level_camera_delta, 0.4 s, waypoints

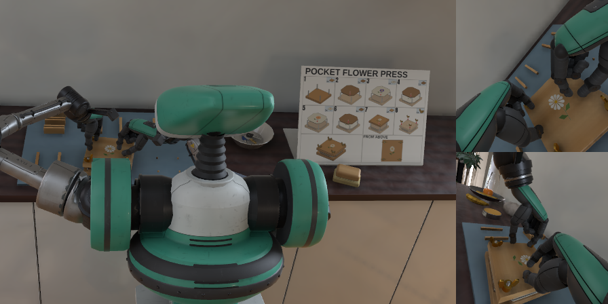R -159 1113 1454, -50 87 1, -71 -42 56, 0, tips 16 37 124, 16 58 125, 6 44 75, -10 40 66, -22 39 59. L -247 1112 1473, -1 100 -1, -20 -1 -98, 18, tips 15 -25 125, 15 -72 126, 6 -43 74, -10 -40 66, -21 -39 59. Base. Camera 1184, 7 60 80, 99 -12 0

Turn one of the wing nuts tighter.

R500511501499500499517t494482503i500500500m500500500r500500500l500500500 L497502501500499500496t500501500i500509498m500500500r500500500l501500499 B500500500
